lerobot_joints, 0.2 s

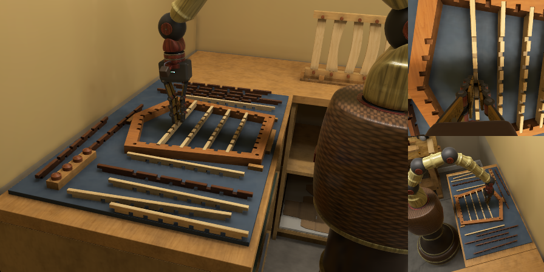R joints 2 34 31 78 -1 42 84, 635 -20 55, -9 0 -100, -99 -7 9, 9. Torso joints 249. Base. Camera 181 1062 537, 29 -86 -42, -94 -34 4
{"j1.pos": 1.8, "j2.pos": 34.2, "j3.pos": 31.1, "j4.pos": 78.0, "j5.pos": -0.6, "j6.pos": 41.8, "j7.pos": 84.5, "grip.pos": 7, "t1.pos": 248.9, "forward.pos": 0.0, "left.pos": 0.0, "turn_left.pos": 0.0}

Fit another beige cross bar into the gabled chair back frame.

{"j1.pos": 2.2, "j2.pos": 32.4, "j3.pos": 32.5, "j4.pos": 79.8, "j5.pos": 0.4, "j6.pos": 37.4, "j7.pos": 83.3, "grip.pos": 0, "t1.pos": 248.8, "forward.pos": 0.1, "left.pos": 0.1, "turn_left.pos": 0.0}
